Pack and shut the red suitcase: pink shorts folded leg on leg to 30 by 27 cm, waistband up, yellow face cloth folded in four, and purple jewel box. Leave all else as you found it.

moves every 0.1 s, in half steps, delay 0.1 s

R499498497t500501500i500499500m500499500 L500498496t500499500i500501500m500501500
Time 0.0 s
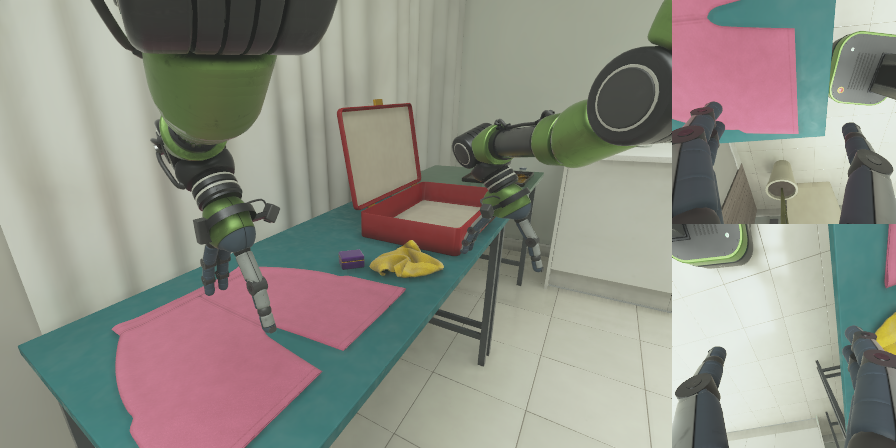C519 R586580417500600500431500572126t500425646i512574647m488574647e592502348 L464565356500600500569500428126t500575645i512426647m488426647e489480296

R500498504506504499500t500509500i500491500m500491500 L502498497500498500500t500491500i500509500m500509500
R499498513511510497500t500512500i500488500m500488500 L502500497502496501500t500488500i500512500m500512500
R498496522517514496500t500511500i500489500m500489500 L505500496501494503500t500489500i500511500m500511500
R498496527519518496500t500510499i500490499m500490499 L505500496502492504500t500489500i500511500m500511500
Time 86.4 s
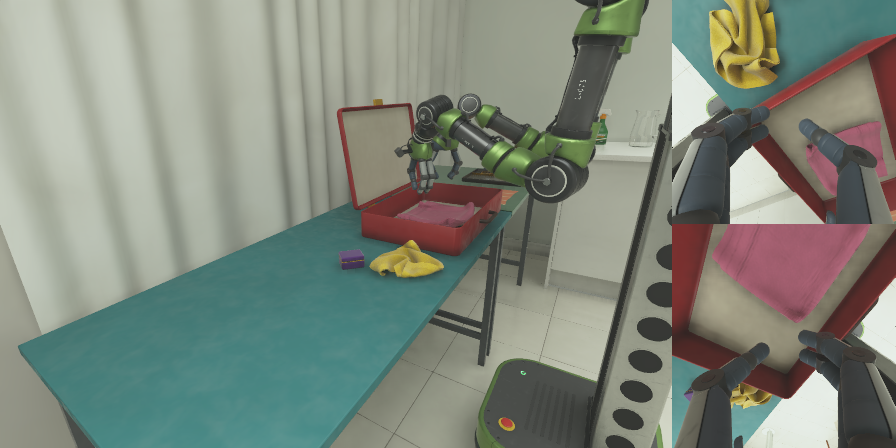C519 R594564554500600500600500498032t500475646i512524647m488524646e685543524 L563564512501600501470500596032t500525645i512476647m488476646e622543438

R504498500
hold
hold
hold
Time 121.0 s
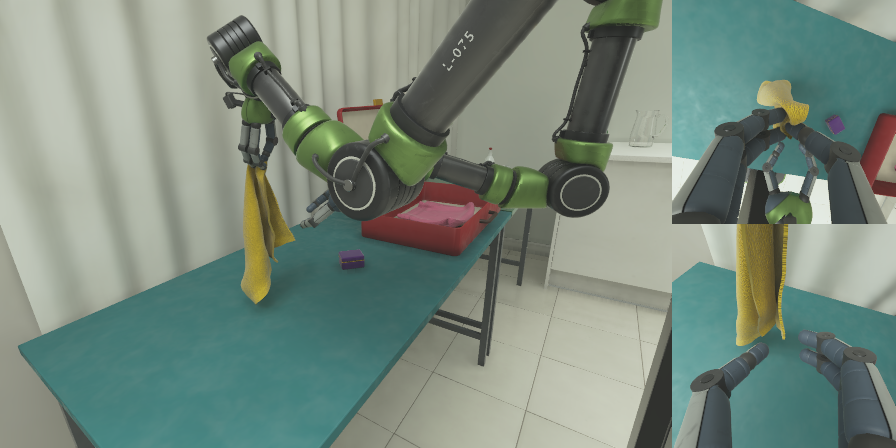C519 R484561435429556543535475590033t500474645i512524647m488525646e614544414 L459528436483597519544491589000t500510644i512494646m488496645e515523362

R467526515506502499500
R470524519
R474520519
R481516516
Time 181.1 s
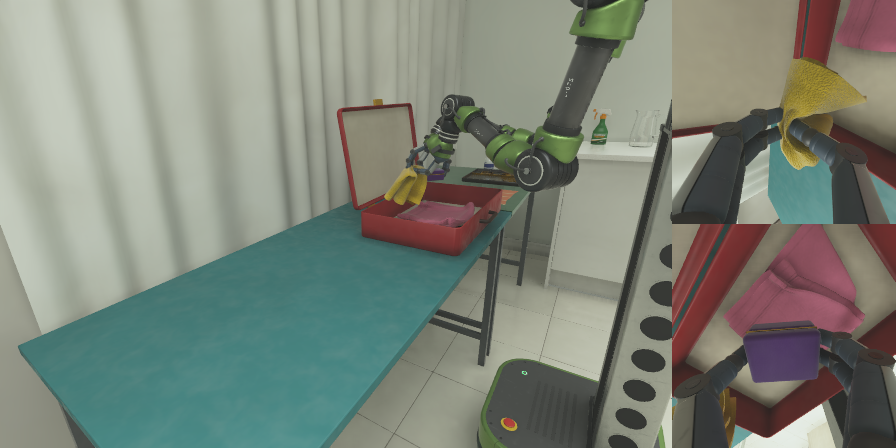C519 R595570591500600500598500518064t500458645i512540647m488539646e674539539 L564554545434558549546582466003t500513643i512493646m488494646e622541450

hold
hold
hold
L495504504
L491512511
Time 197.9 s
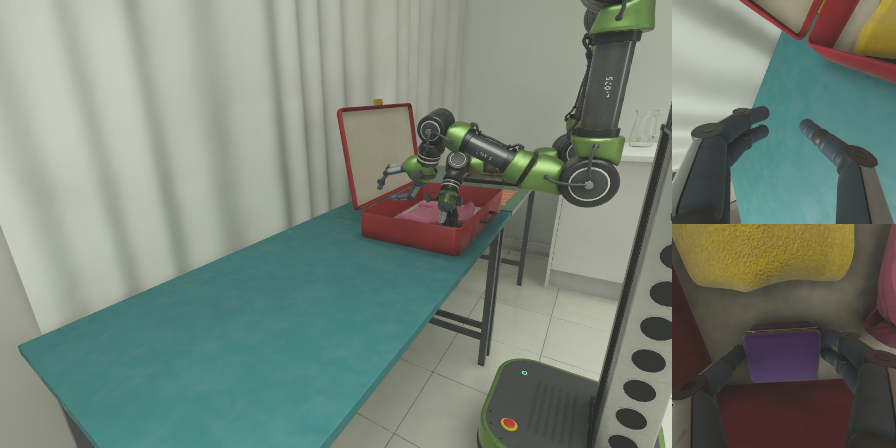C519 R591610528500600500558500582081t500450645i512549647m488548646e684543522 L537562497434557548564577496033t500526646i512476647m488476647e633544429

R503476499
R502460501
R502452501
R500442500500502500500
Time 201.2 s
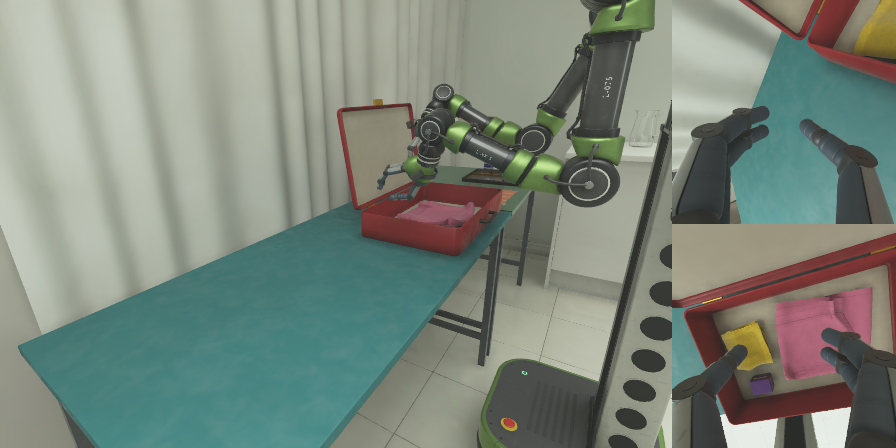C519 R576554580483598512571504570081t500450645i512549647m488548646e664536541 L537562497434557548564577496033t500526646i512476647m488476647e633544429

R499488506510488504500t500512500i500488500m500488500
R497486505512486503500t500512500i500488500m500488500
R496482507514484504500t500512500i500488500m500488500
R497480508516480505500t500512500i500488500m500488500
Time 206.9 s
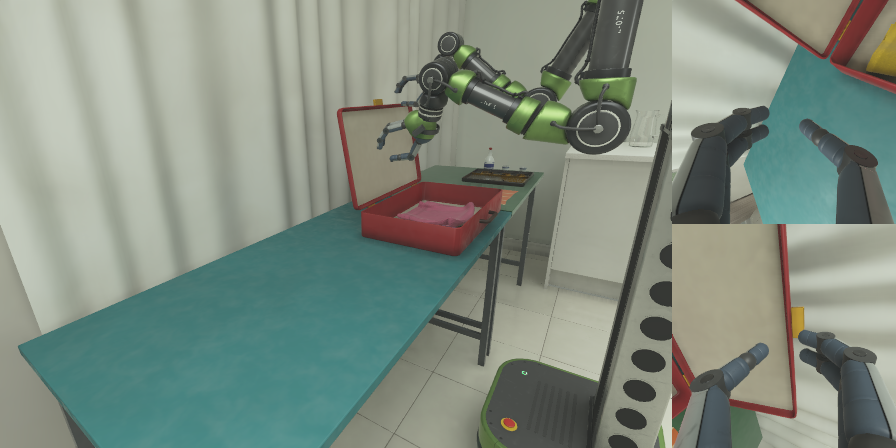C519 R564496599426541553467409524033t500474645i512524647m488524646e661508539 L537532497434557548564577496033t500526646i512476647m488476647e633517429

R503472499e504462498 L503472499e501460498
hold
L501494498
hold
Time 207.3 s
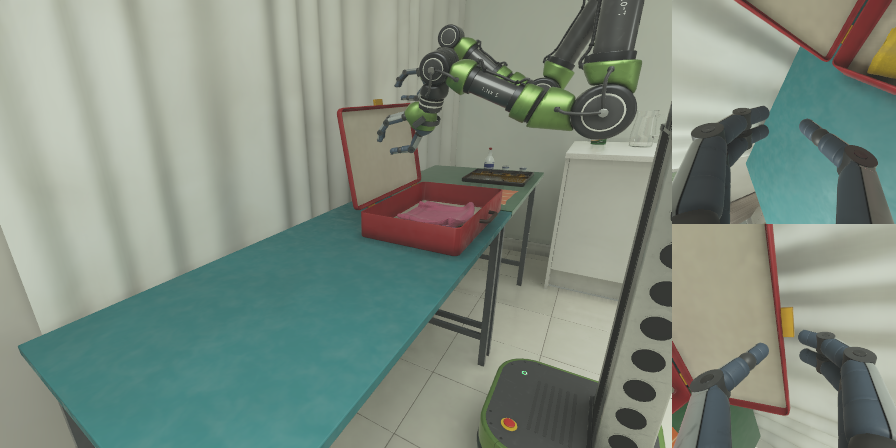C519 R564492599426541553467409524033t500474645i512524647m488524646e662502538 L537528497434558548564577496033t500526646i512476647m488476647e633510429

hold
hold
hold
R501496498505498496500t500503500i500497500m500497500
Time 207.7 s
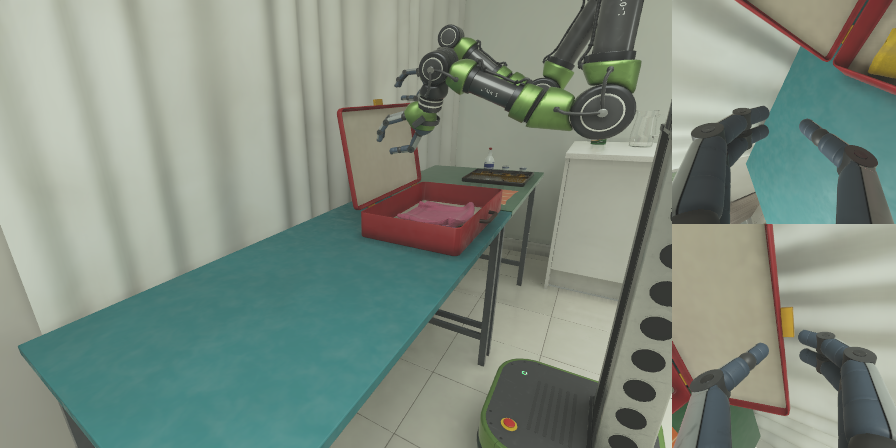C519 R564492599426541553467409524033t500474645i512524647m488524646e662502539 L537528497434558548564577496033t500526646i512476647m488476647e633510429

R499496502509494489500t500503499i500497499
R496496502513492482500t500502500i500498500
R495496504514488481500t500503499i500497499m500498499
R493496503515488479500t500507498i500494498m500495498
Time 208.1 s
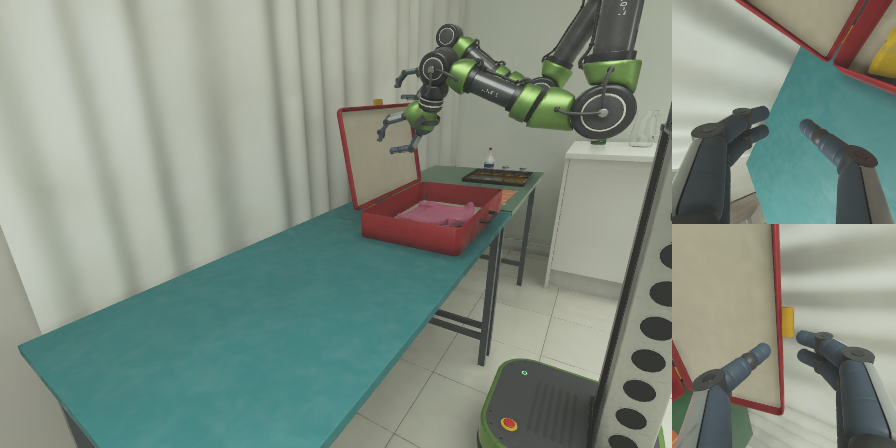C519 R563492600427543553460410518028t500477645i512522646m488522646e661501539 L537528497434557548564577496033t500526646i512476647m488476647e633510429

R495496504516486477500t500501500i500499500m500499500
R495498504518486476500t500503500i500497500m500496500
R494496506518484476500t500497502i500503502m500502502
R494496506519484474500m500502501
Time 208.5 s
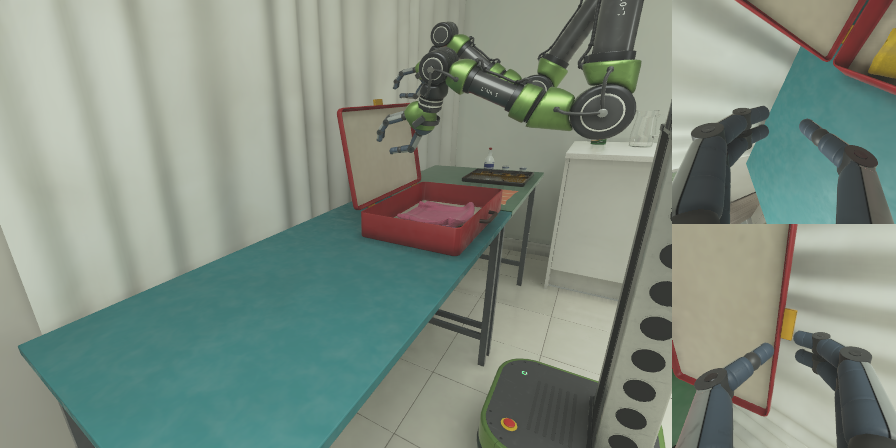C519 R562492601428547551448415506021t500480644i512518646m488519646e657499540 L537528497434557548564577496033t500526646i512476647m488476647e633510429

R492496505517484473500
R492496505518482471500i500501500
R492496505518480471500
R493496507519480469500
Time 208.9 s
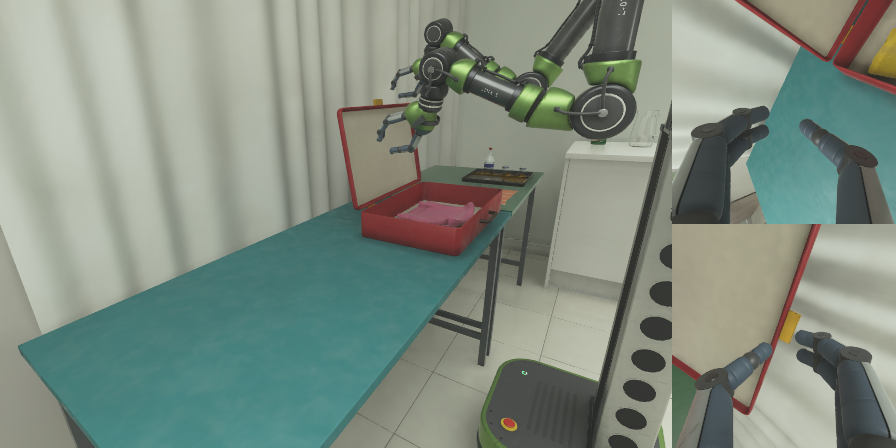C519 R561492601431553549436424492026t500478646i512521647m488521647e653497541 L537528497434557548564577496033t500526646i512476647m488476647e633510429

R493496507517478468500
R491496506517478468500
R491496506517476468500
R491496506517474468500
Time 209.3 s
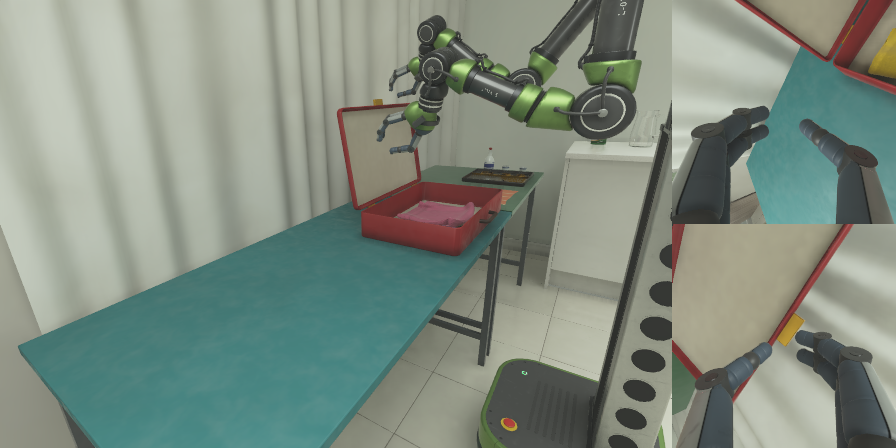C519 R559492603435560546425438476026t500478646i512521647m488521647e648494542 L537528497434557548564577496033t500526646i512476647m488476647e633510429

R491494506517472468500
R491496506517472468500
R491496506517472468500
R490496508516470467500
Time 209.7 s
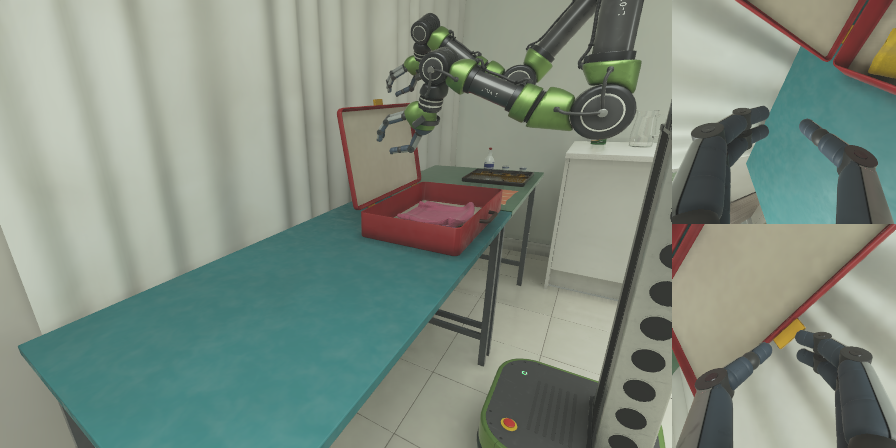C519 R557491604440567543421455459026t500478646i512521647m488521647e645492543 L537528497434557548564577496033t500526646i512476647m488476647e633510429

R490496508516468467500
R490494508514468466500
R490496508513466468500
R491496506513466468500
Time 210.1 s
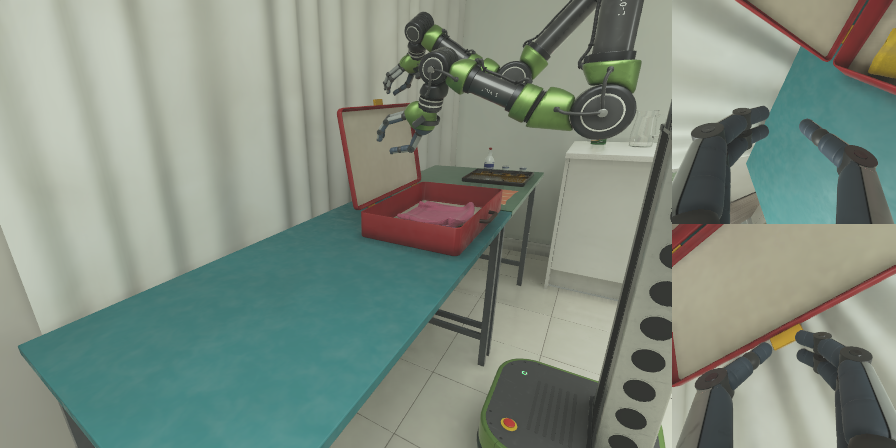C519 R555491605446575538423475441026t500478646i512521647m488521647e641489543 L537528497434557548564577496033t500526646i512476647m488476647e633510429

R490496508513464468500
R490496508512464470500
R490494508512462470500
R490496508509462470500
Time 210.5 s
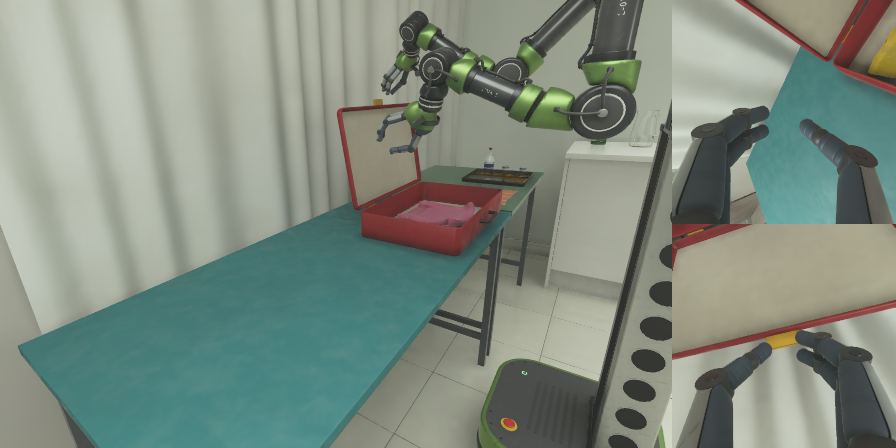C519 R553491607453582533434492425026t500478646i512521647m488521647e638486544 L537528497434557548564577496033t500526646i512476647m488476647e633510429

R490496508509462470500
R490496508508460472500
R490496508508460472500
R492496509505460473500
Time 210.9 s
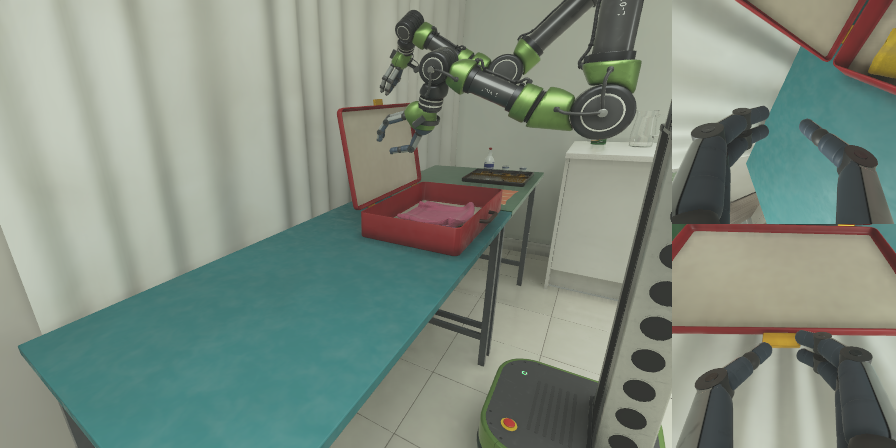C519 R551491608461588527455507411026t500478646i512521647m488521647e635483546 L537528497434557548564577496033t500526646i512476647m488476647e633510429

R490496508505460473500
R490496508504460474500
R490496508501458475500
R492496509501460475500
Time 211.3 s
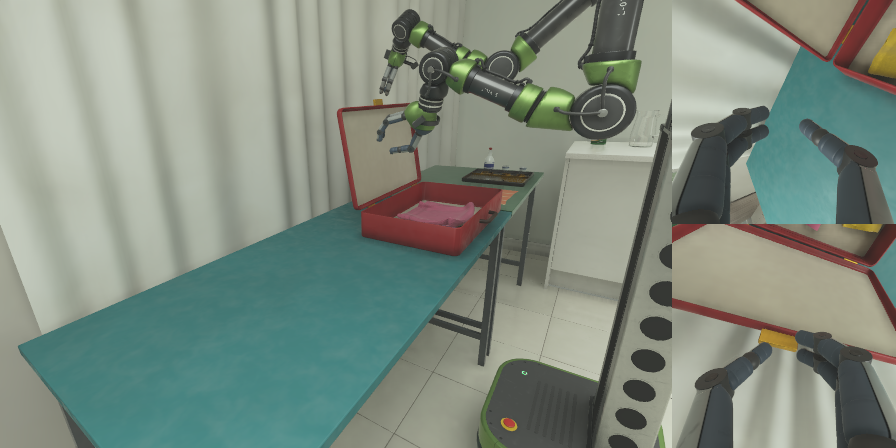C519 R550491609469592522475514404026t500478646i512521647m488521647e633481548 L537528497434557548564577496033t500526646i512476647m488476647e633510429

R492496509500460477500
R491498506499460478500
R490496508498460480500
R491496506498460480500
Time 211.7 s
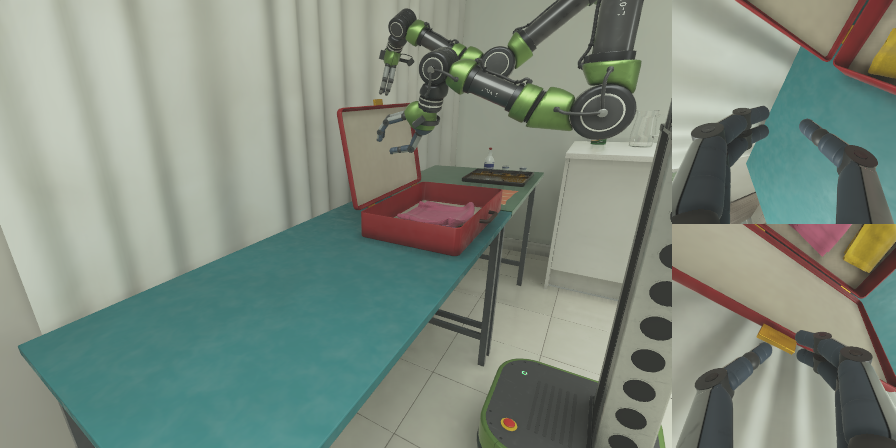C519 R548490611478596516500516401026t500478646i512521647m488521647e631478550 L537528497434557548564577496033t500526646i512476647m488476647e633510429

R491496506498460480500
R491496506497460482500
R493498507494462482500
R493496507493464484500
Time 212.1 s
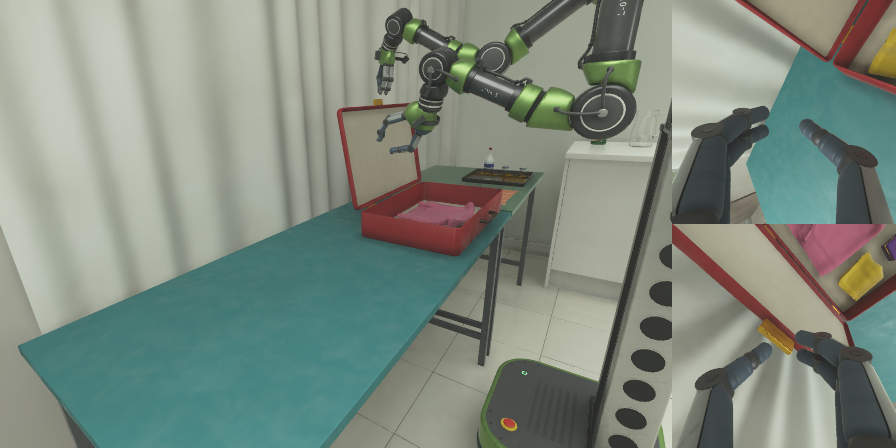C519 R546490612486599510524513404026t500478646i512521647m488521647e629474553 L537528497434557548564577496033t500526646i512476647m488476647e633510429

R493496507493464484500
R491496506492464486500
R493496507494466487500
R494496506493468489500
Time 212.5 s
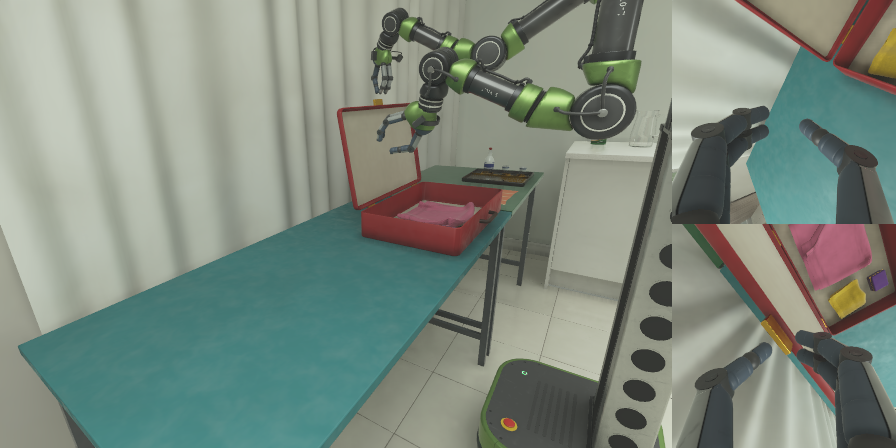C519 R544490613495600503546505411026t500478646i512521647m488521647e626468557 L537528497434557548564577496033t500526646i512476647m488476647e633510429

R495498504493468489500
R495498504493470489500
R495498504492472490500
R495498504492474490500
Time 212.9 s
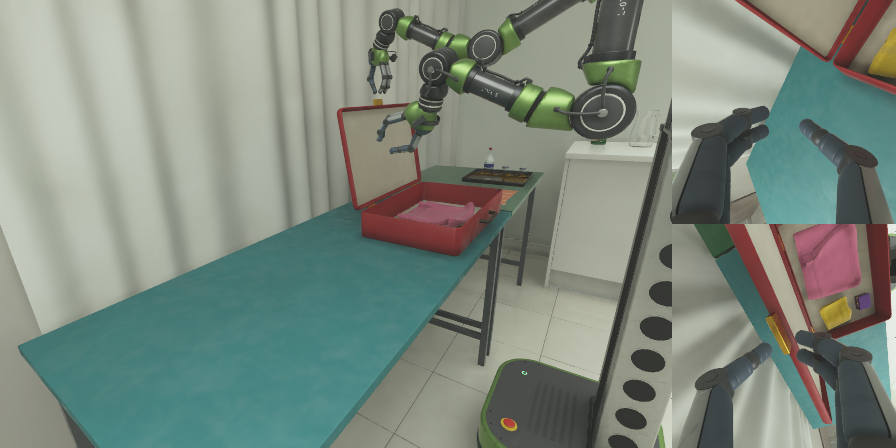C519 R544490614501600500560499420026t500478646i512521647m488521647e625464559 L537528497434557548564577496033t500526646i512476647m488476647e633510429

R495496504491476492500
R498496503494482494500
hold
hold
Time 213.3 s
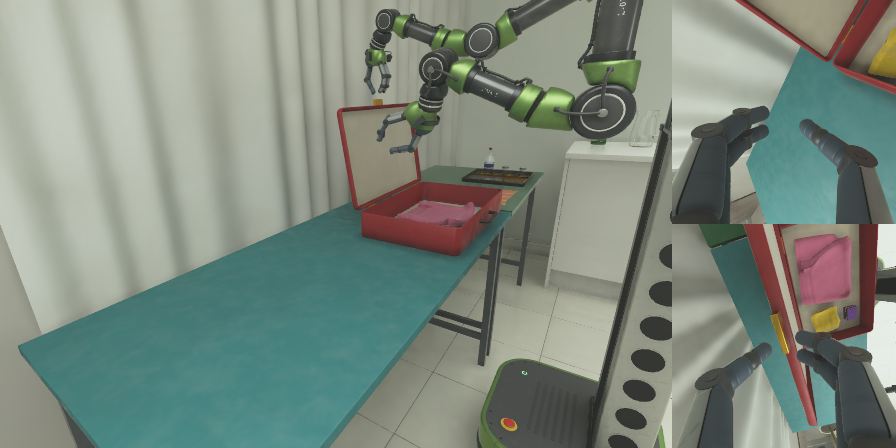C519 R543490615506600495569493428026t500478646i512521647m488521647e623459562 L537528497434557548564577496033t500526646i512476647m488476647e633510429

hold
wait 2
R502504497
R503510499
R504520498
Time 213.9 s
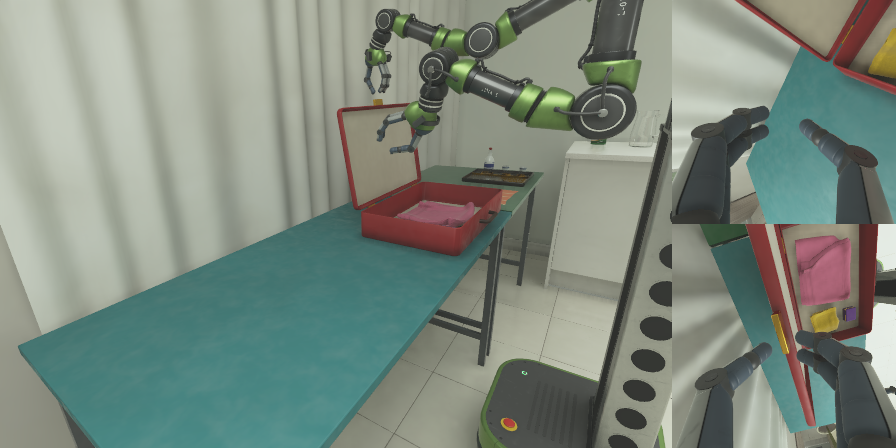C519 R543490615506600496570493429026t500478646i512521647m488521647e623459562 L537528497434557548564577496033t500526646i512476647m488476647e633510429

R504524500
R506528499
R506530499
R506530499
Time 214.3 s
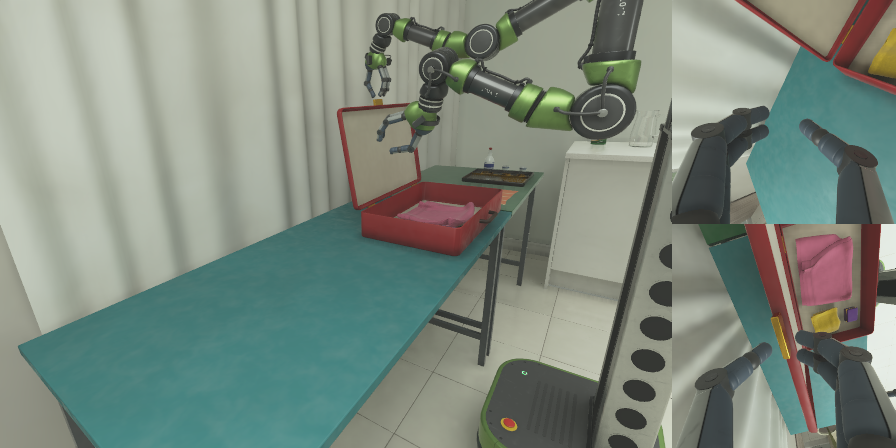C519 R543494615506600496570493429026t500478646i512521647m488521647e624460562 L537528497434557548564577496033t500526646i512476647m488476647e633510429

R503530499502500501500
R503524499
R503518499
R504510498
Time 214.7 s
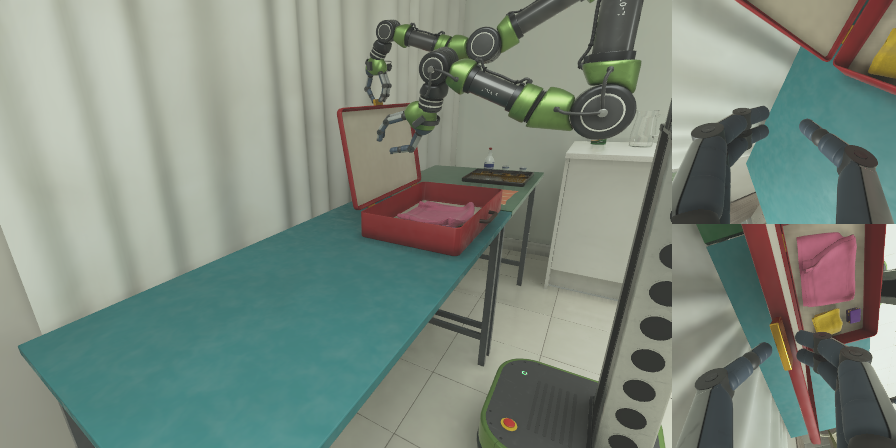C519 R543499615506600496570493428026t500478646i512521647m488521647e625462561 L537528497434557548564577496033t500526646i512476647m488476647e633510429

hold
hold
hold
hold
hold
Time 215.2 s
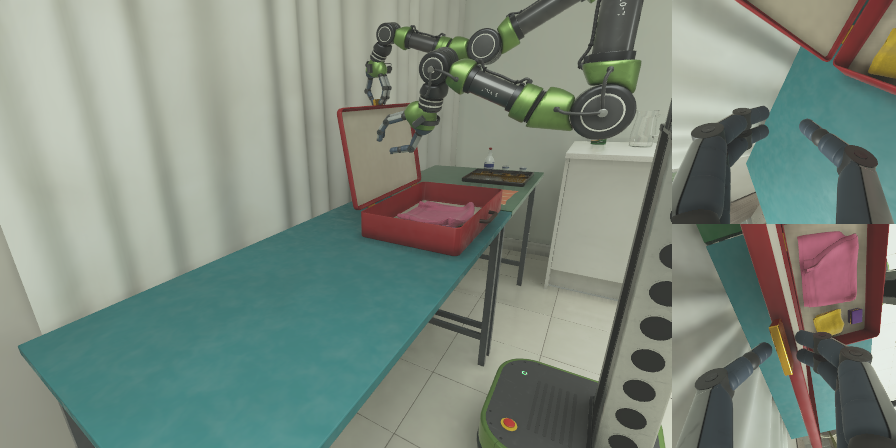C519 R543500615505600496570493428026t500478646i512521647m488521647e625463561 L537528497434557548564577496033t500526646i512476647m488476647e633510429

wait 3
Rt500505500i500495500m500495500
hold
Rt500505500i500495500m500495500
Rt500505500i500495500m500494500
Rt500505500i500495500m500495500
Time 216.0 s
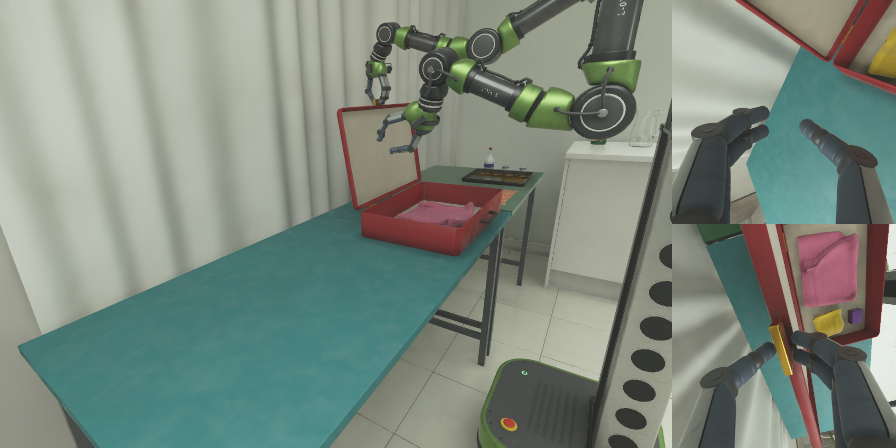C519 R543500615505600496570493428016t500483646i512516647m488516647e625463561 L537528497434557548564577496033t500526646i512476647m488476647e633510429

Rt500505500i500495500m500494500
Rt500505500i500495500m500499500
Rt500500499i500495500
Rt500500499i500495500
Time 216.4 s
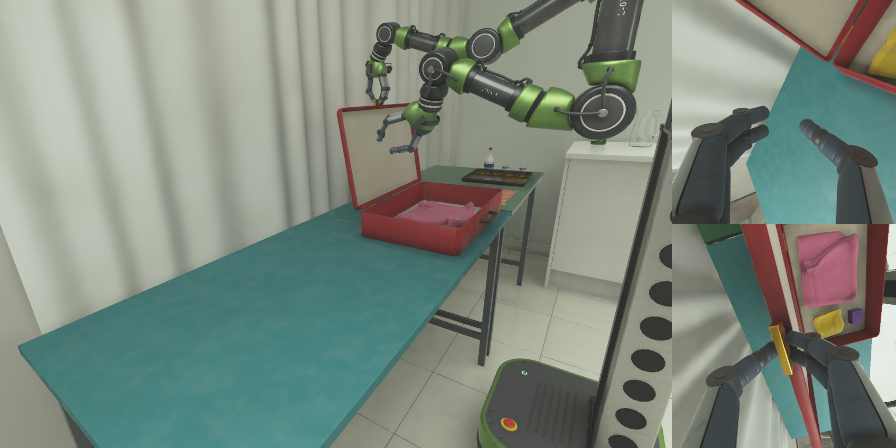C519 R543500615505600496570493429008t500487646i512511647m488514648e625463561 L537528497434557548564577496033t500526646i512476647m488476647e633510429

R506500499t500503499i500499499m500497499
Rt500508498i500497498m500494498
Rt500512496i500494497m500491497
Rt500513495i500492497m500490497
Rm500490496
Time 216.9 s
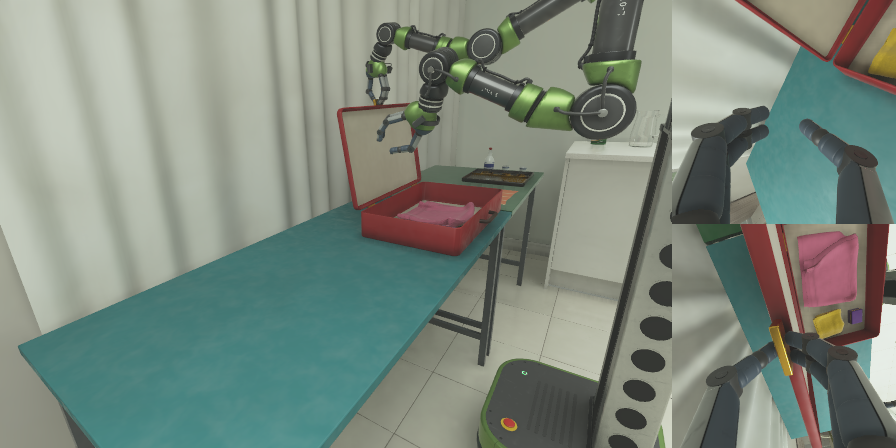C519 R543500615505600496570493429006t500488646i512509646m488513647e625463561 L537528497434557548564577496033t500526646i512476647m488476647e633510429

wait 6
R510496495502500501500
R519494488502500504500
R528492482504500505500
R535490477505500508500
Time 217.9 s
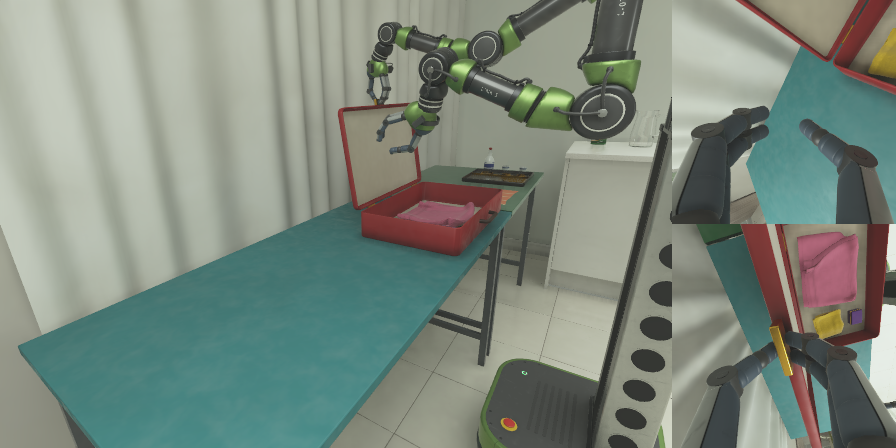C519 R544500614505600497570495429005t500488646i512509647m488513647e626465561 L537528497434558548564577496033t500526646i512476647m488476647e633510429

R540490473506500509500
R545490469506500509500
R549492467508500510500
R553492464507500511500
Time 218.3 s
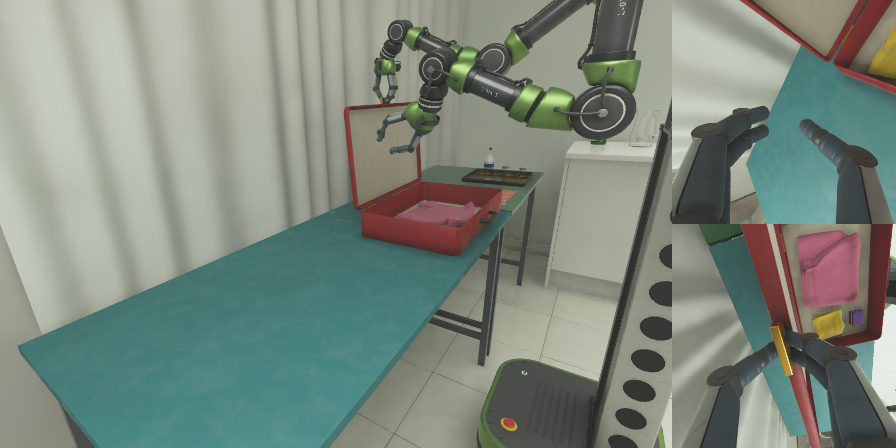C519 R550499609500600500570500429005t500488646i512509647m488513647e632474557 L537528497434557548564577496033t500526646i512476647m488476647e633510429

R555494464507500511500
R558494460507500511500
R560496460509500512500
R561498458509500512500
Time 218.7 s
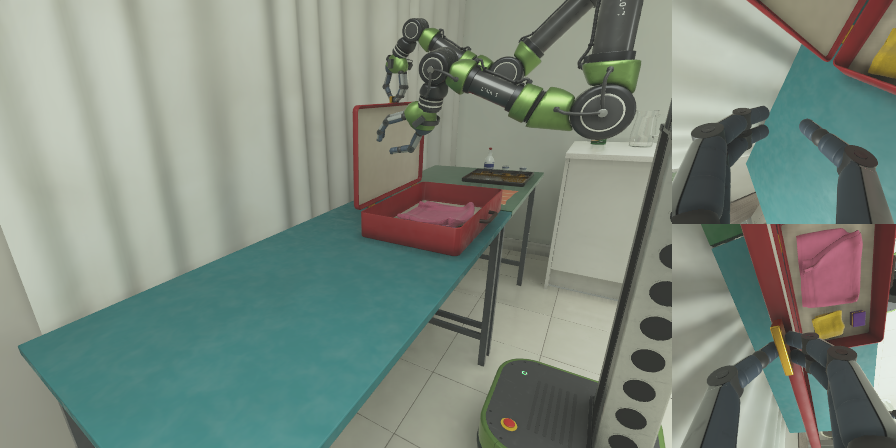C519 R558498603493600505570508429005t500488646i512509647m488513647e640485551 L537528497434557548564577496033t500526646i512476647m488476647e633510429

R564500457509500512500
R564504457509500512500
R564506457510502514500i500491496
R564508457510502514500
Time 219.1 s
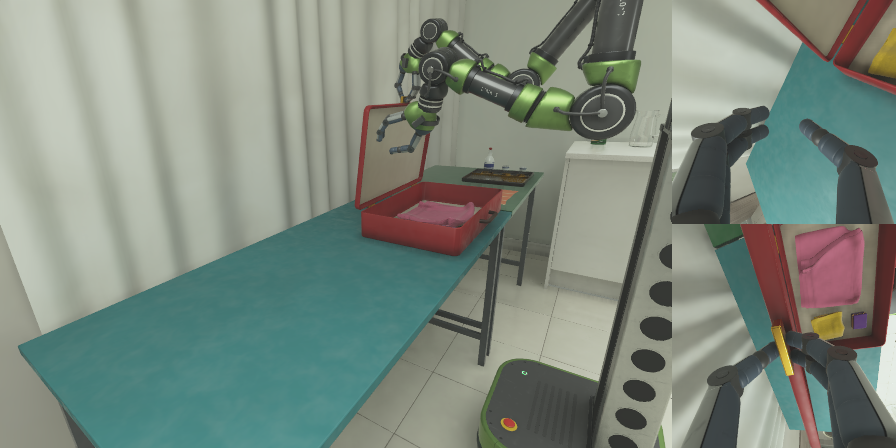C519 R568499597485598510569517430005t500489646i512509647m488513647e650494545 L537528497434557548564577496033t500526646i512476647m488476647e633510429

R564510457510500514500
R563512459509500512500
R562514461509500512500
R559516462509500512500
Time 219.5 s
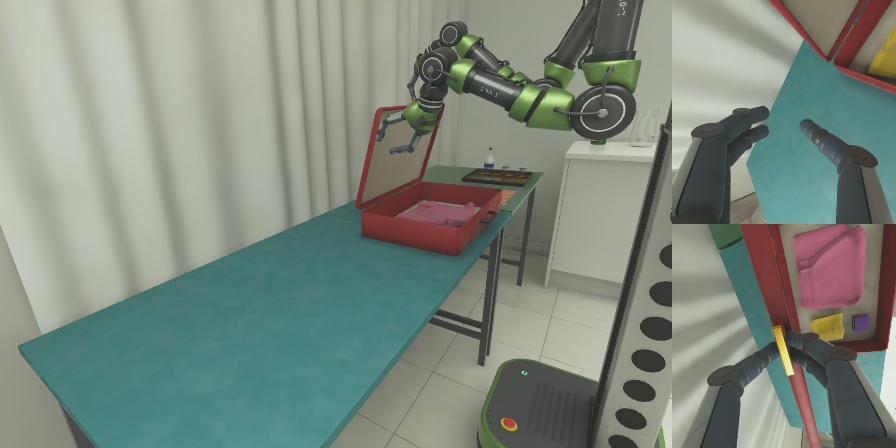C519 R578501590478596516567527431005t500489645i512509647m488513647e662502537 L537528497434557548564577496033t500526646i512476647m488476647e633510429

R557516465509500512500
R554516466509500512500
R551518468507500511500 L504498500
R548518471508500510500
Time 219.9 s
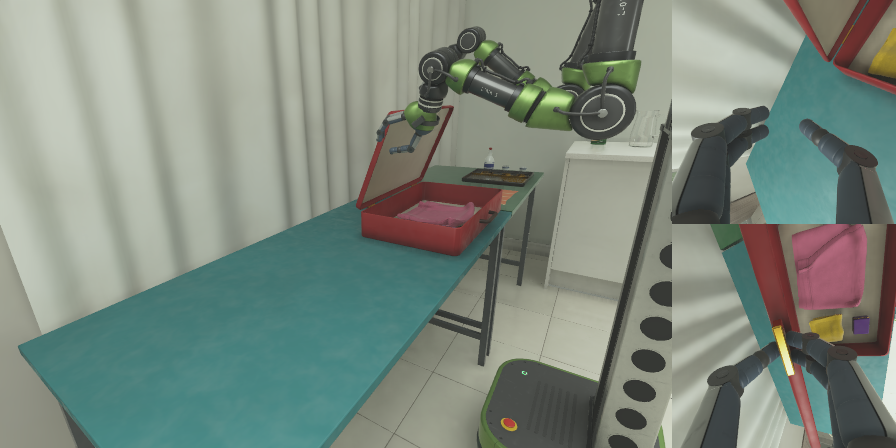C519 R586504583471594520565535432005t500489645i512510647m488513647e676507530 L537528497434557548564577496033t500526646i512476647m488476647e633510429

R544516475506500509500
R540516478506500509500
R535514482505500508500
R530510486506500506500
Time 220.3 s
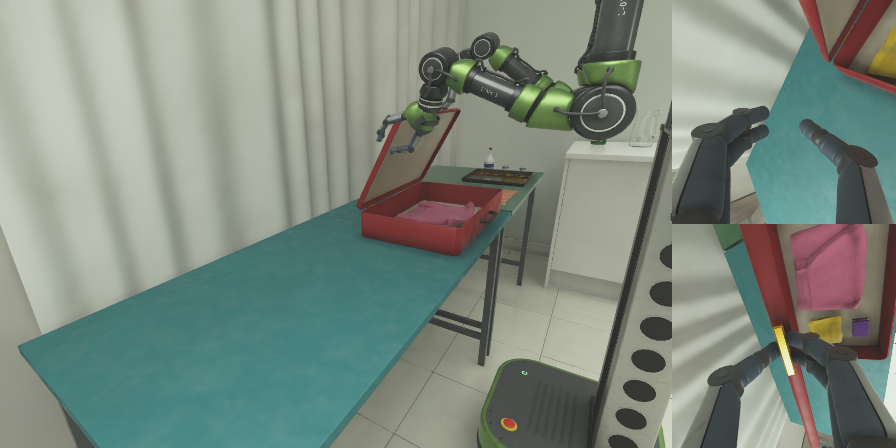C519 R592508579466591524563540434005t500489645i512510647m488514647e688509523 L537528497434558548564577496033t500526646i512476647m488476647e633510429

R521506492t500509496i500490495m500489495
hold
hold
hold
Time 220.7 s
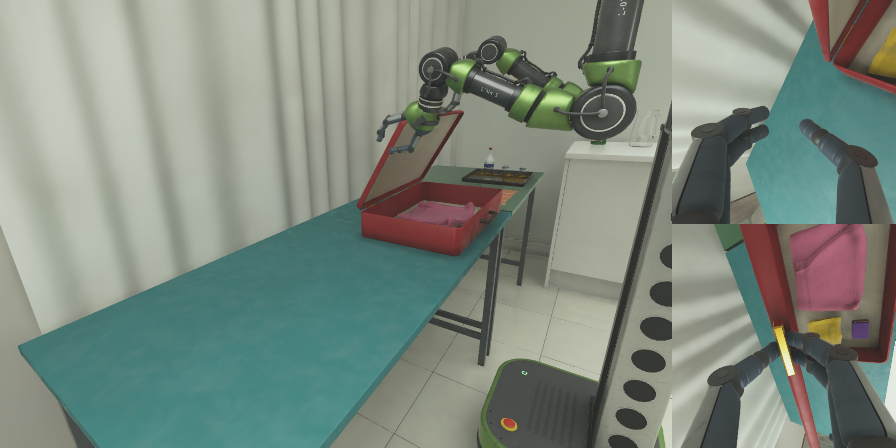C519 R595509577465590525563543435005t500489645i512510647m488514647e694510520 L537528497434557548564577496033t500526646i512476647m488476647e633510429

R509502496501502503500
R512508491502502504500
R518514486503500507500
R522516483503500507500
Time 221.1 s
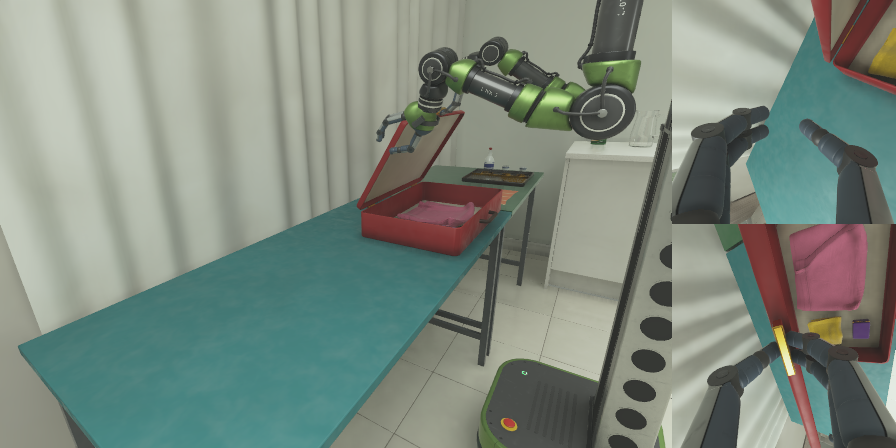C519 R596510576464589526561544435005t500489645i512510647m488513647e696510520 L537528497434558548564577496033t500526646i512476647m488476647e633510429

R525518483503500507500
R525518483506500506500
R529522480506500506500
R530524479505500508500
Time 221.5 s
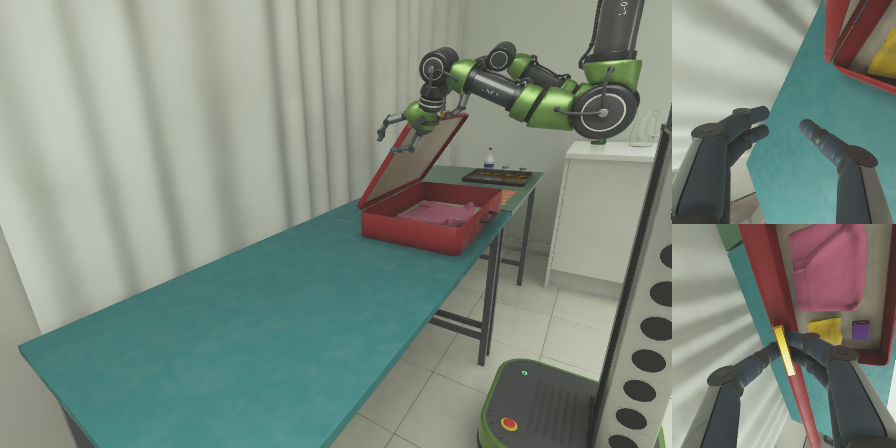C519 R600513573460587529560549436005t500489645i512510647m488513647e706509516 L537528497434557548564577496033t500526646i512476647m488476647e633510429

R533526478506500509500
R534528476506500509500
R535530474506500509500
R535532474505500510500
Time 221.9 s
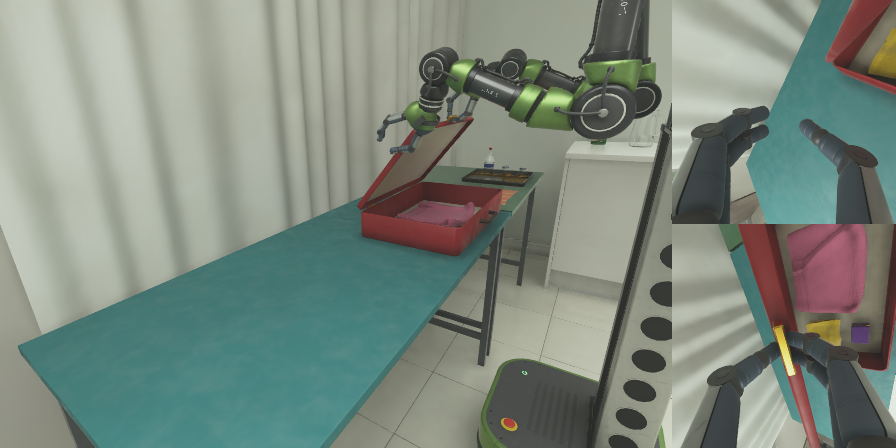C519 R604517570456584532558553438005t500489645i512510647m488514647e714507513 L537528497434557548564577496033t500526646i512476647m488476647e633510429

R535534474507500511500
R536538473507500511500
R537540474508500510500
R537542474507500511500
